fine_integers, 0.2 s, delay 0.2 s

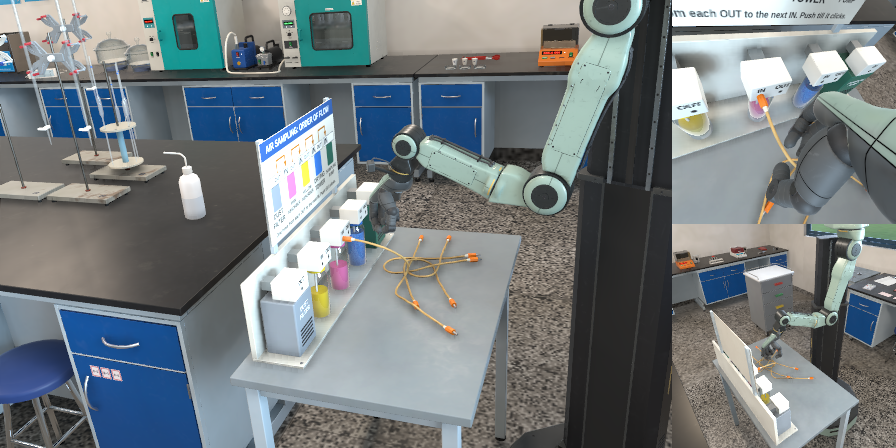R 269 -480 198, 30 21 -93, -36 -88 -31, 13, tips 22 33 128, 23 79 130, 8 52 89, -13 48 80. Base. Camera 1372 593 895, -61 -69 -39, -72 69 -9
26850,-47976,19765,-27833,5973,-3603,1316,2242,3336,12832,2316,7911,13013,786,5212,8949,-1345,4830,7972,0,0,0

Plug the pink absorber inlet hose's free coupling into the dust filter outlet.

27108,-44790,18058,-28103,1810,-3241,1328,2238,3329,12833,2319,7852,13017,783,5225,8915,-1347,4829,7983,1,0,0
